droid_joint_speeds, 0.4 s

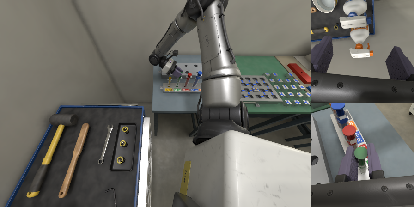R joints -33 123 -22 102 125 -99 -8, 198 -576 140, -92 8 -39, 3 99 14, 19. L joints -4 134 29 100 138 -99 27, 378 367 500, 0 0 -100, 0 100 0, 94. Torso joints 331. Base. Head -71 60. Camera 182 -63 604, 16 -48 -86, -95 -32 0

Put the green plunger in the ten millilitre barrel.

[-0.06, -0.03, 0.05, -0.02, -0.02, 0.02, 0.02, 0.86, 0.00, 0.00, 0.00, 0.00, 0.00, 0.00, 0.00, 0.00, 0.000, 0.000, 0.000, 0.000, 0.00, 0.00]
